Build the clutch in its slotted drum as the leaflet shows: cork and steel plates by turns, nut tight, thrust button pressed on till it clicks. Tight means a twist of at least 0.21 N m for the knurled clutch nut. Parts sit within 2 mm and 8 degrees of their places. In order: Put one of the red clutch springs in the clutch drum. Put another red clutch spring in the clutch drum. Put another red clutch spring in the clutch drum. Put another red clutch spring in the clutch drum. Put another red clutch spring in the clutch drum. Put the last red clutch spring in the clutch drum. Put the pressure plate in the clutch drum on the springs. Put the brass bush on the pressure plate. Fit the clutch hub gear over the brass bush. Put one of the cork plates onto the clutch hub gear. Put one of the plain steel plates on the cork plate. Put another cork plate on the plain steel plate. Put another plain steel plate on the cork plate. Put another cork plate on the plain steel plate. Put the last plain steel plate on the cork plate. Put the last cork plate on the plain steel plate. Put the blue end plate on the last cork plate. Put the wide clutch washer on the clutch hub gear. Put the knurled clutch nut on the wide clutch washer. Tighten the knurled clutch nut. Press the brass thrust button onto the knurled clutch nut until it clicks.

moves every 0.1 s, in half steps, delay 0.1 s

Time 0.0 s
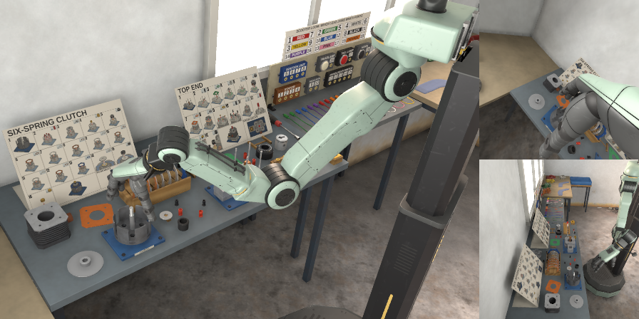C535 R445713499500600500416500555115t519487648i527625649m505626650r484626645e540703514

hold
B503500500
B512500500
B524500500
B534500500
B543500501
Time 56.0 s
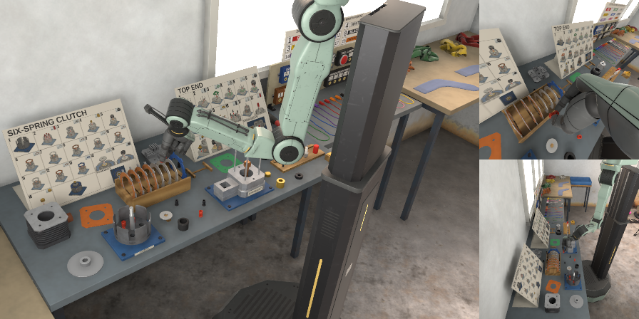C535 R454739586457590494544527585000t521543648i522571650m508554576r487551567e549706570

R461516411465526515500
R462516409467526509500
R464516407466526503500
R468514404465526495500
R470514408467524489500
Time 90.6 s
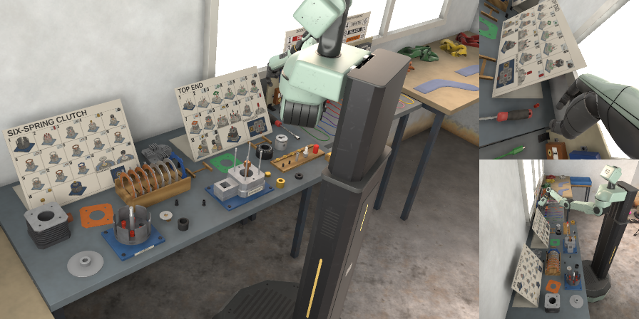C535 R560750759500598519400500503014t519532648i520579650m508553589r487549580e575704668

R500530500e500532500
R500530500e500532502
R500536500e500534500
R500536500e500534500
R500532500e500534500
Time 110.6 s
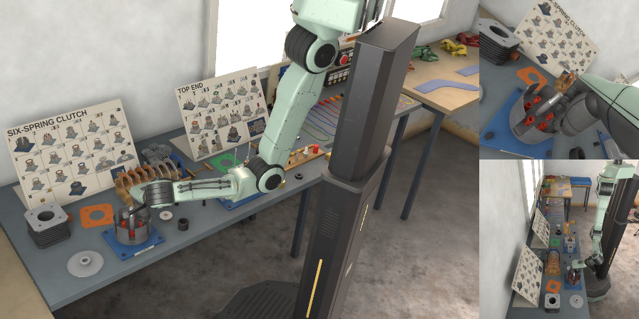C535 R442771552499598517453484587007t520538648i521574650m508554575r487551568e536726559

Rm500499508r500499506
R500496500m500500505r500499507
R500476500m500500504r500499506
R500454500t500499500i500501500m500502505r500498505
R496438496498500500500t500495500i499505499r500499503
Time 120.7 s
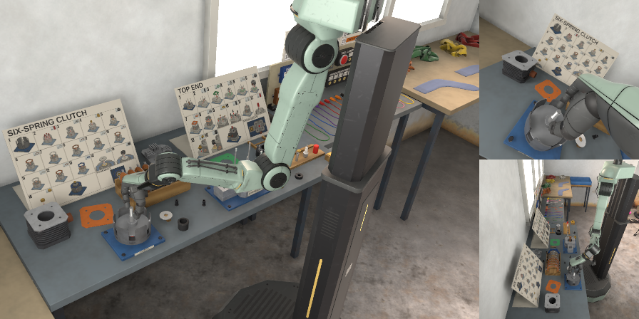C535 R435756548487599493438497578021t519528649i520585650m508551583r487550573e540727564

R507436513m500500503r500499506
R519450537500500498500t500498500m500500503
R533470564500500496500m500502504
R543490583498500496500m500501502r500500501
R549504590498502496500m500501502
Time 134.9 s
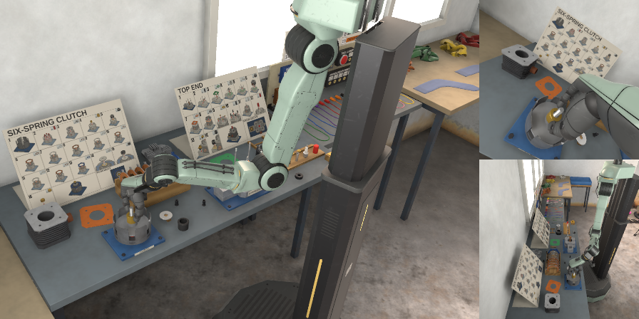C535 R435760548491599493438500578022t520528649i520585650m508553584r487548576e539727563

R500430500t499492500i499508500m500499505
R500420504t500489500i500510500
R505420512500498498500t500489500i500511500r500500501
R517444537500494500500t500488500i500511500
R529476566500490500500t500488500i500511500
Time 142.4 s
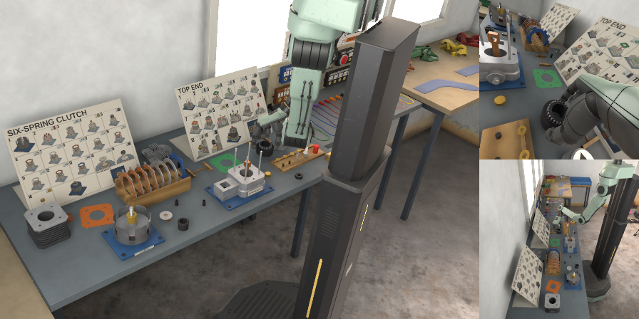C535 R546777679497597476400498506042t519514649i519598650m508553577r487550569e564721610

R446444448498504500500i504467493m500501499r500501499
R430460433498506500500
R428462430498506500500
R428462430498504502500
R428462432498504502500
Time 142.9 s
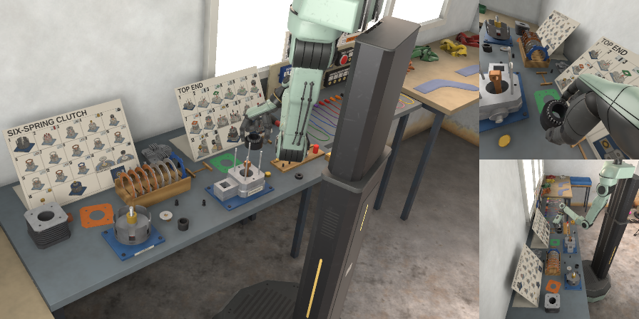C535 R530763663497597477401499510043t519514649i519597650m508554576r487551567e558727593

R428462432498506502500
R428462432498506502500
R428462430500506502500
R428462430500506502500
R428464432498504502500
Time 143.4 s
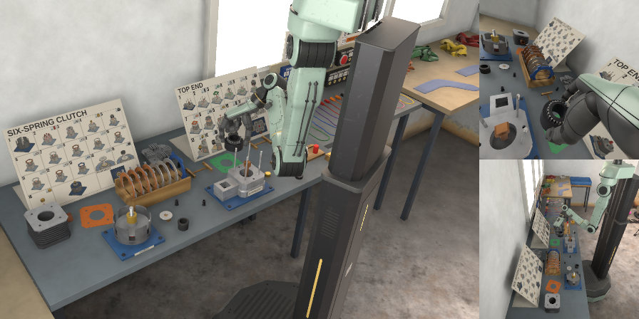C535 R510753644496597477401499515043t519514649i519597650m508554576r487551567e557729576

R428464432498504502500
R428462432498506502500
R430460429498506504500
R432460427498506504500
R434462427500506502500
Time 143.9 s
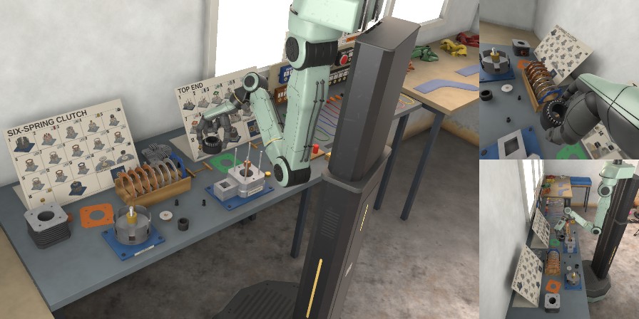C535 R490744624494597477402499520043t519514649i519597650m508554576r487551567e560729568

R438462427500506502500
R442462428
R444464430498504504500
R446464430498506504500
R448464430500506502500
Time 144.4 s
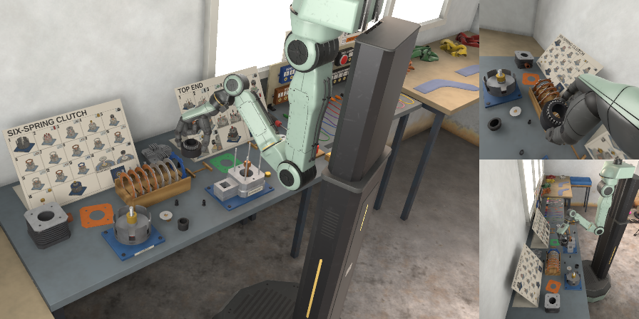C535 R475736605494597478403499524043t519514649i519597650m508554576r487551567e562729568

R450464430500504502500
R448464430498504502500t502534494
R448464430498506502500
R448462428
R448462424498504502500
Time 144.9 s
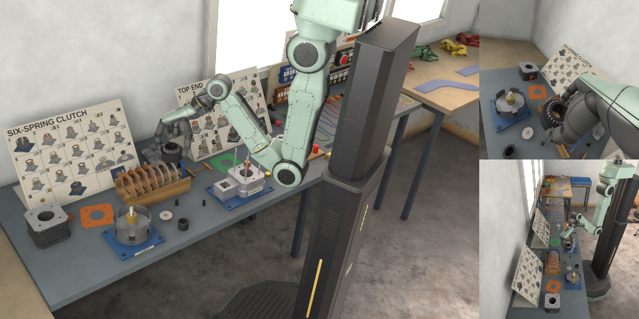C535 R459726583492597478404499530043t518514649i519597650m508554576r487551567e554729573

R445462420498506500500
R443460418
R445460420500504502500
R450470426500506502500
R454486433498504502500
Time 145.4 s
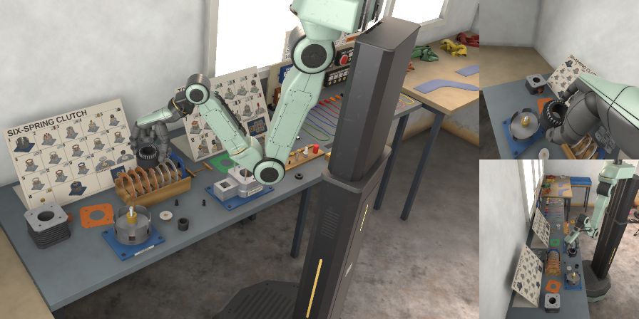C535 R443717561490597479406498534043t518514649i519597650m508554576r487551567e535727569

R464508447498502500500
R473530460498502500500
R484556475
R493578487
R500590496
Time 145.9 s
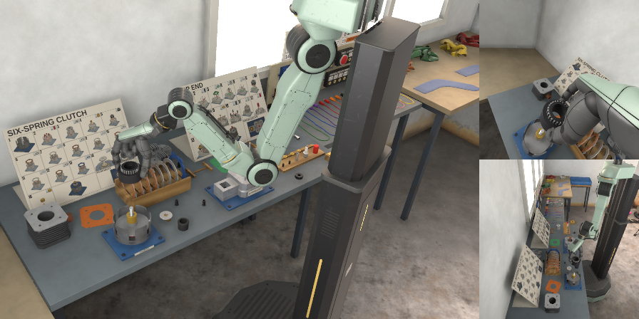C535 R435727549491597479407499536043t518514649i519597650m508554576r487551567e537727567

R502590502
R502578504
R502558504
R502532504
R502510504500502502500
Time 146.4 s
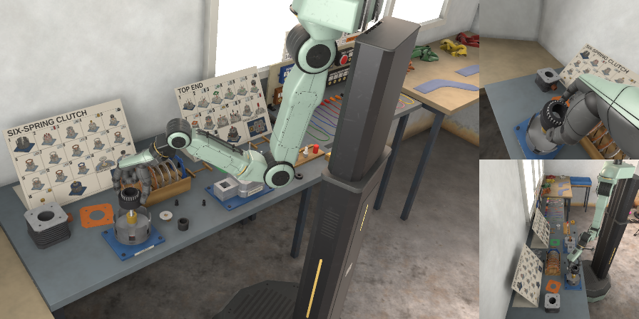C535 R435748548491597478407499536043t518514649i519597650m508554576r487551567e547729569

hold
hold
hold
R502494500
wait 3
R502504500498500500500
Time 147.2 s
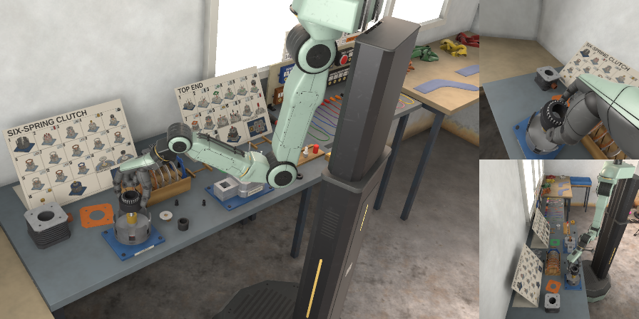C535 R435749548490597479407498537043t518514649i519597650m508554576r487551567e548729570

R504516502498500498500
R504526502
R500532500
R500538500
R502540502t504534494
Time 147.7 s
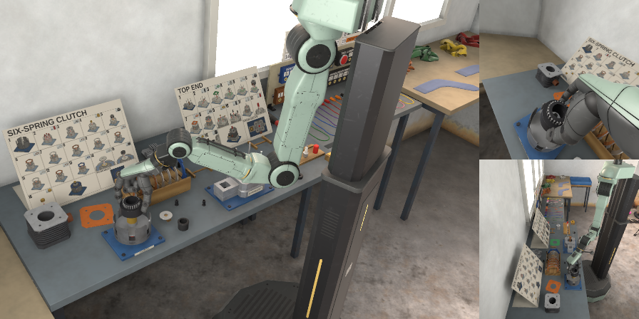C535 R435756548491597478407500537043t518514649i519597650m508554576r487551567e550729570

R502540502
R504552502500500498500
R502552500i504470495
R498528498i505467494
R504510500
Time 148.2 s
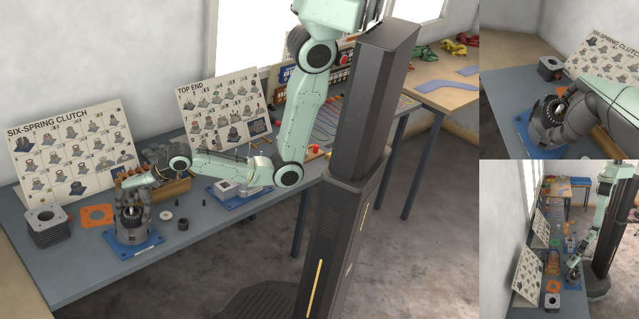C535 R435767549490597477407499537043t519513649i518597650m508554576r487551567e553729571

hold
hold
hold
R502502498
R502494498
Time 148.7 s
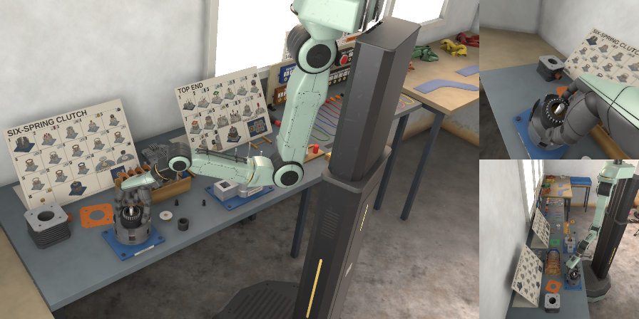C535 R435767549491597477407500537043t519514649i520598650m508554576r487551567e553729571

R502488498
R502484498
R502484500
hold
hold
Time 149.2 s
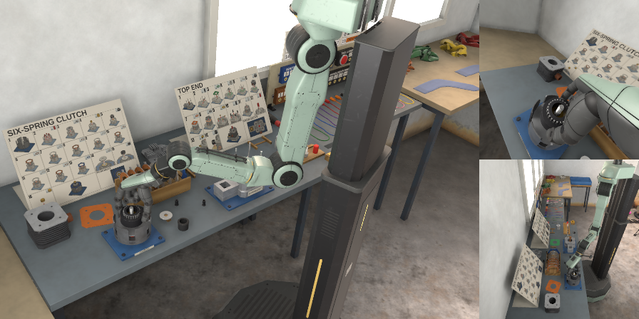C535 R435765549491597478407500537043t518514649i520598650m508554576r487551567e553729570

hold
R498494502494500496500
R498494504489500493500
R498500504492500495500t506533494
R500506502
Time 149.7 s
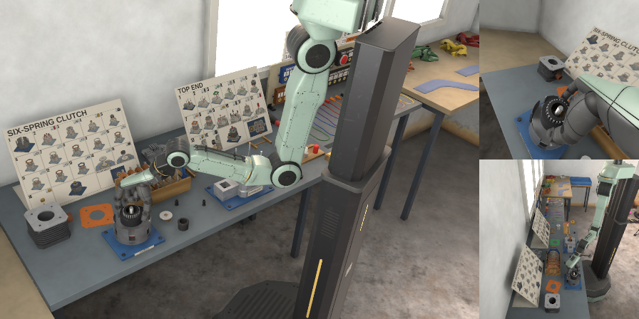C535 R435765549494596473407505537043t518514649i520598650m508554576r487551567e551729570

R502510502
R502510500
R502514500
R500520500
hold
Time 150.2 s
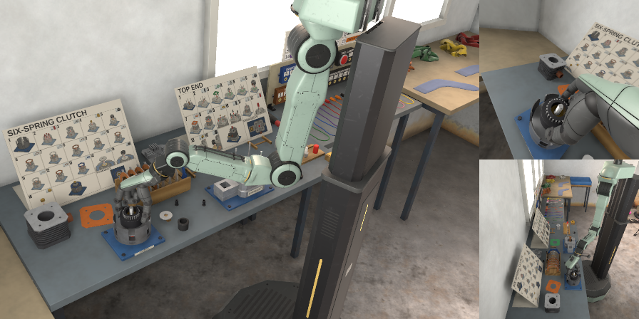C535 R435767549494596472407505537043t521514649i520598650m508554576r487551567e551729571

R502518498
Rt501534494i503468494
hold
R502516498
R502508498
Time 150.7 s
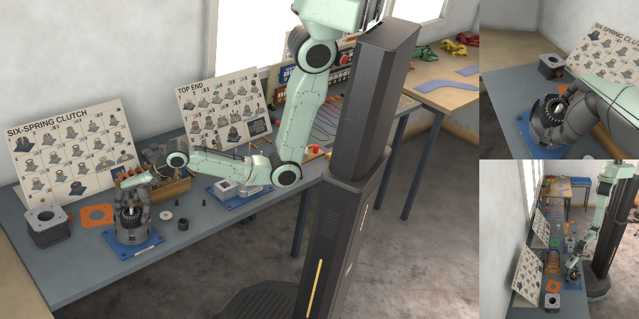C535 R435768549494596472407505537043t522514649i519597650m508554576r487551567e551729571

R502498498
R502490498
R502484500500500500500
R502484500
hold
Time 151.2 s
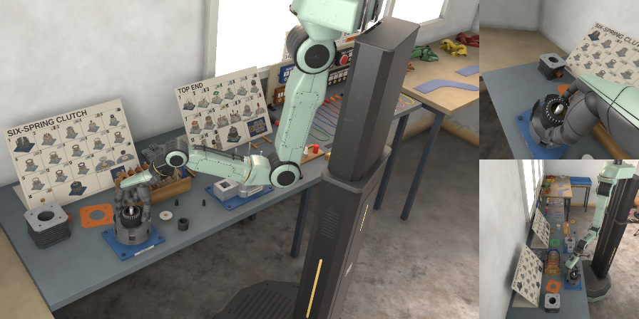C535 R435766549495596472407505537043t520514649i519598650m508554576r487551567e551729570

hold
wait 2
R500494502
hold
R498494502t501534494i504467494
hold
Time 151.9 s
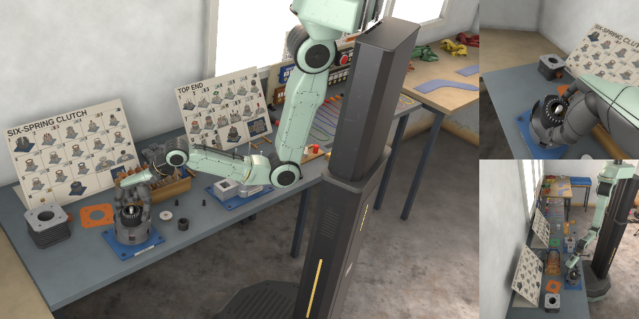C535 R435766549494596472407505537043t520514649i519598650m508554576r487551567e551729570

hold
hold
R502498502498500502500
R504502502496500502500
R504508502496500502500
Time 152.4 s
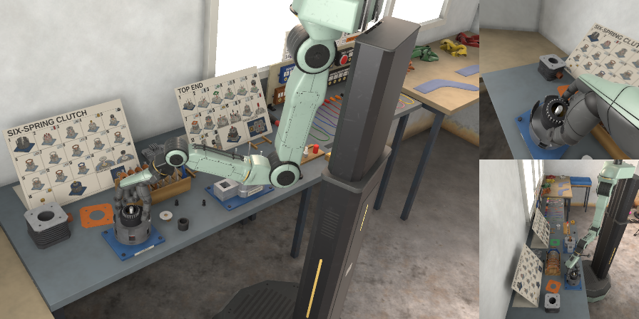C535 R435766549494596471407505537043t518514649i519598650m508554576r487551567e551729571

R502512500
R502512500
R502510500t505533494
R502506502
hold
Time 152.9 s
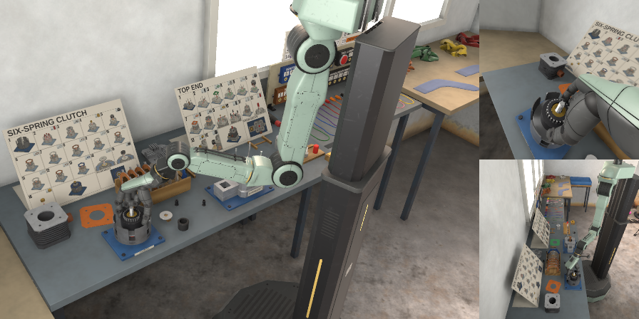C535 R435770549492595470407504536043t518514649i519598650m508554576r487551567e553729571

R500502502
hold
hold
R500494502
R500488502
R500488502
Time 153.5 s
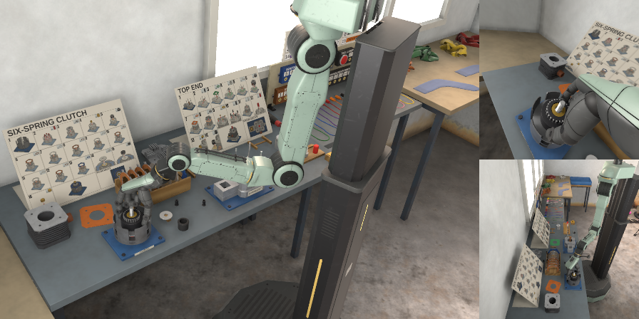C535 R435770549493595470407504536043t519514649i519597650m508554576r487551567e553729571

hold
hold
hold
hold
hold
hold
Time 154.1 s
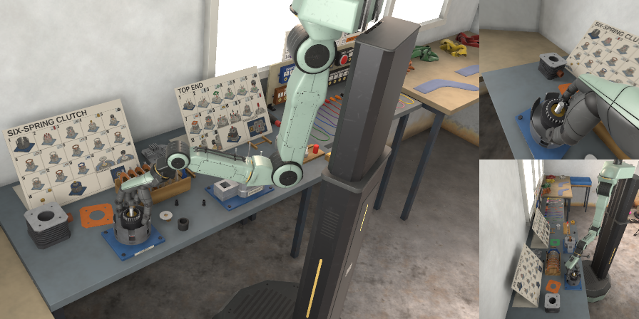C535 R435769549493595470407505537043t519514649i519598650m508554576r487551567e553729571

R502494500
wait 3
R500498502498500500500
R500500502
R502502502
R502506502498500500500
hold
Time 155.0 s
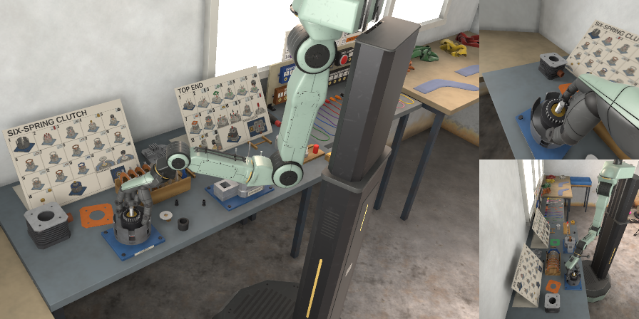C535 R435770549492595469407504536043t519514649i519597650m508554576r487551567e554729571

hold
hold
R500506502t502534494
R500508502
hold
hold
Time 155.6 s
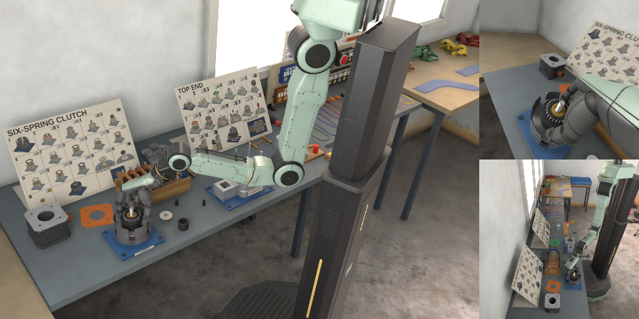C535 R435770549491595469407503536043t519514649i519597650m508554576r487551567e554729571

R500510502t501517498i502483498
R500508502t500501500i500501500
Rt500499500
R500506502i500501500
Rt500499500i500502500
Rt500498500
Rt500494499i500507499m500500501r500500501
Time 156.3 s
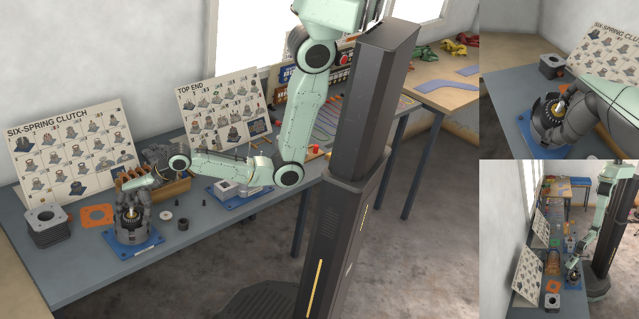C535 R435770549491595469407503536044t519513649i519598651m508554576r487551567e554729571

Rt500493499i500508499m500499506r500498506
Ri500509498m500498509
Rt500492499i500510498m500498509r500499506
Ri499511498m500500507r500499507
Rt500492500i499510499m500500505
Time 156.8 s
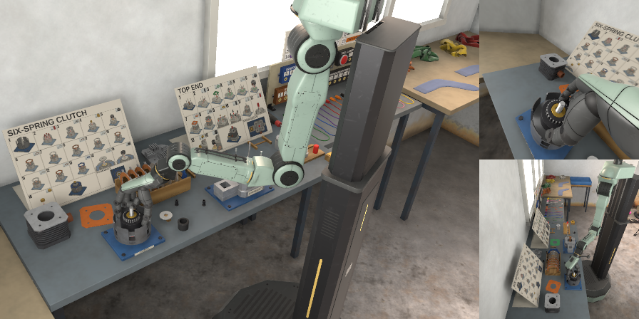C535 R435770549492595469407504536047t520511648i521603649m508552586r487549575e553729571

Ri498508499r500499504
R504504504r500500502
R506498504i498501500
R506492504t497497500i499499501
R504486504t497501500i499494501
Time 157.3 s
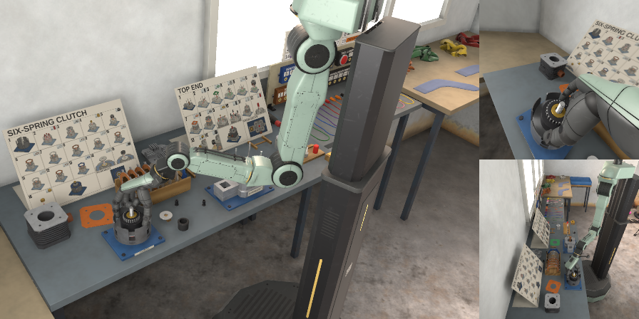C535 R435770549493595468407505536054t521508649i520610649m508552589r487549580e553729571

R504476504t498508500i500488501m500500499r500500498
R504462504t500517499i501482500m500500497r500500496
R500448502t501524498i502477499m500500496
R500438500t500495500i500505500m500500502r500500502
R500432500502498500500t500494500i499503500
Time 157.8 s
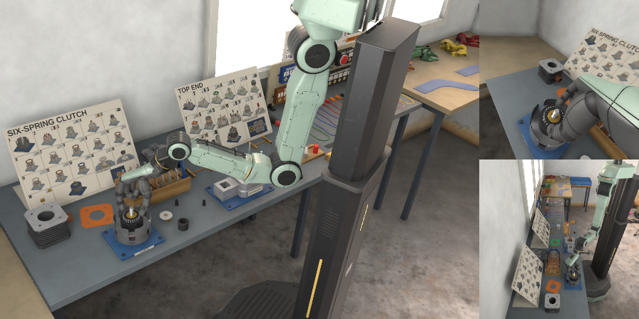C535 R435759549492595468407505537025t520526648i521587650m508552586r487549576e552729571

R500428506504496500500t499494501i498502500
R504436520510488499500t499506500i499490500
R508466546522474500500t500510500i500489500
R511488563532462501500t500512500i501489500
R514498571536458503500t500511500i501489500
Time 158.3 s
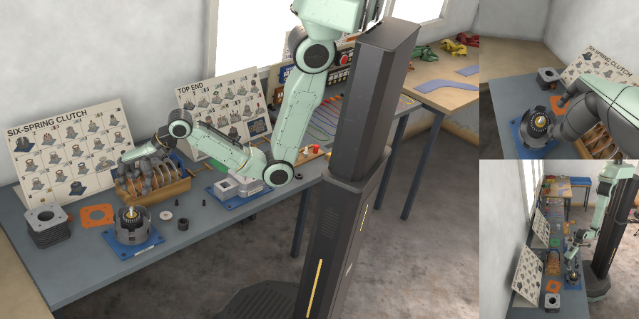C535 R437745557495598480403500523026t519523649i520586650m508552590r487549580e546729571

R514498571537460507500t500510500i501489500
R516500571535460511500t500510500i501494500
R518500571535458513500t500509500i501494500
R518500573533458515500t500505498i501493498m500500499r500500499
R518502571531460516500t500499500i500499500m500501500r500499500
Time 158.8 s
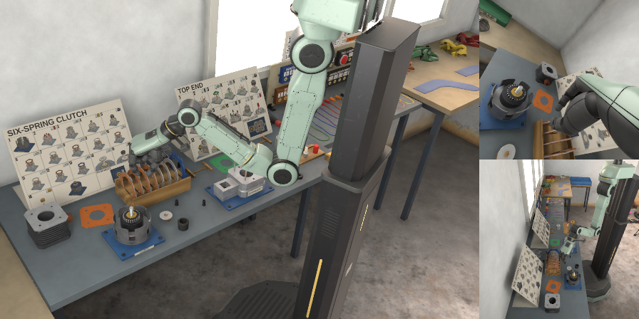C535 R441744580485598513403488477003t519539649i521572650m508552590r487549580e553729572

R518502569530464518500t500501500i499500500
R517502565526464520500t501507499i501494499m500500499r500500499
R515502563524466520500t500499500i500501500m499500500r500501500
R515512557522470518500t500499500i500501500
R512534543515476513500t499498501m500500501r500500501
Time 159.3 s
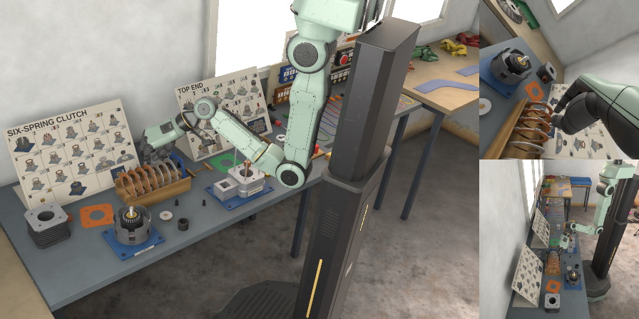C535 R444745599461588527420481443003t520540648i522571650m508553589r487549579e561729570

R506548526509486507500
R503548510504494504500
R500538502
R500518500
hold
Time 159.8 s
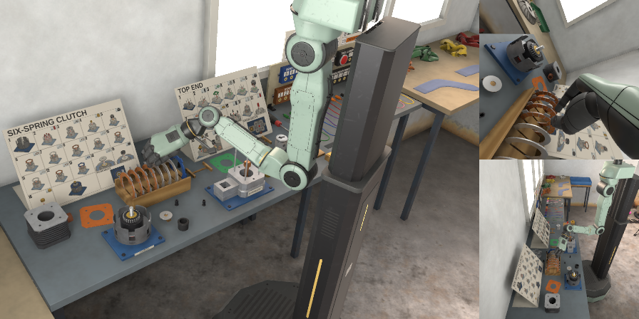C535 R445755602455585527425481437002t519541649i521572650m508553590r487548580e563729568

hold
hold
R500516500
R500530500
R500532500
R500526500t500502500
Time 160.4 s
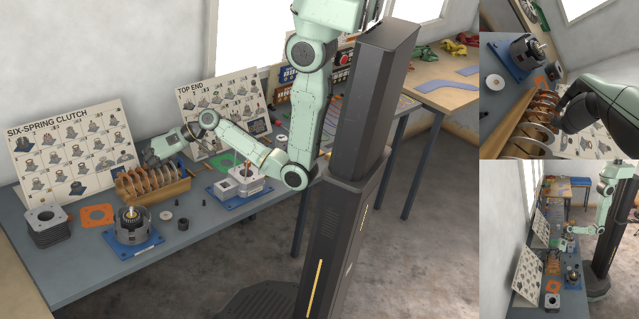C535 R445759602456585527425481437002t519541649i521572650m508553590r487548580e564729568

R500516498t500506500i500497501
R498504496
R498500498t500505500i500495500
Rt500505500i501493500
Rt500504500i501493500
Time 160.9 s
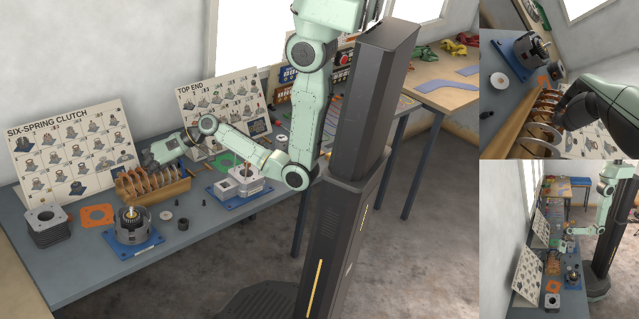C535 R445762602456585527425481437000t519546649i522568651m508553590r487548580e565729568

Rt500505498i501494497m500500499r500500499
Rt501510496i502489495m500499496r500500496
Rt502515494i503486494
Rm500500496r500500496
Ri503485494m500500496r500500497
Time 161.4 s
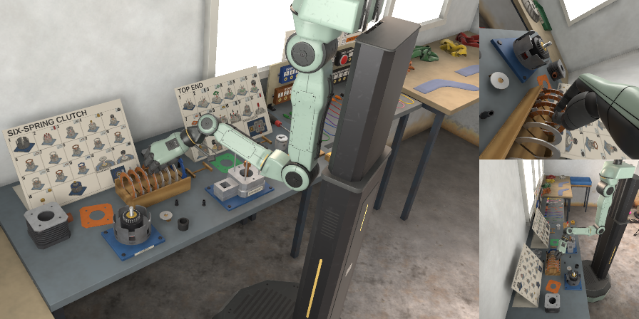C535 R445762602456585527425481437000t519549648i522566650m508552587r487549577e565729568

R500490498502502498500i502485494m500500496r500500497
R498472498505506494500m500500496r500500497
R498452498507506491500m500500496r500501497
R498436498507506491500
R498422498505504494500m500500496r500501497
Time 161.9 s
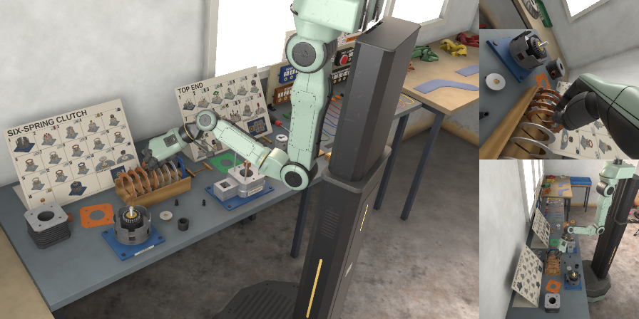C535 R445756602460586532422486439000t520549648i523566650m508552581r487549572e563729569

R498412498502502496500
R500410496502500496500m500501497r500501497
R499412492504498496500
R496432474511496491500
R492464450521492484500t502514495m500501499r500501499
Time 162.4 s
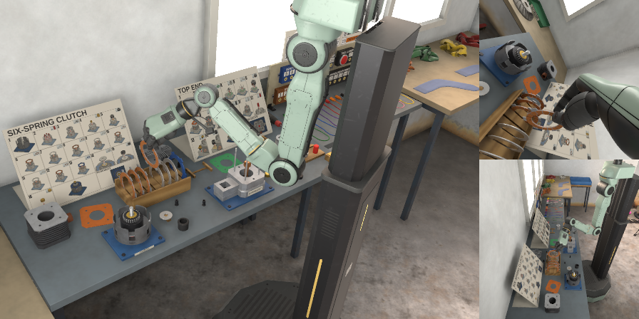C535 R445731600465586537421493439000t519549648i523565650m508553576r487550568e551729574

R489492435528488478500
R488510429530488477500
R490518429530488477500
R492520428530486475500
R490520427532486475500
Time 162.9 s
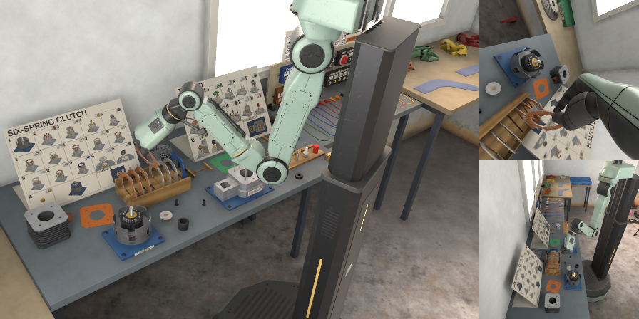C535 R443730585476580555428523434000t519549648i523565650m508554575r487551567e542728572

R490522423532486475500
R489526415534486473500
R489528411538486471500
R490528406540484471500t503514495
R490528406540484473500
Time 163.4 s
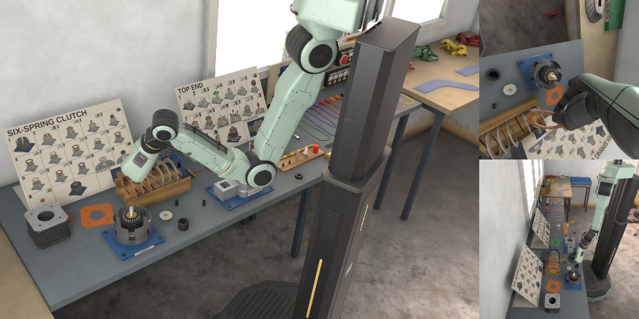C535 R440737561486559580450565443000t519549648i523565650m508554575r487551567e526723558

R491526412536484475500
R494526420532486477500
R494528428528488480500
R495530436527488482500
R495534444525488482500
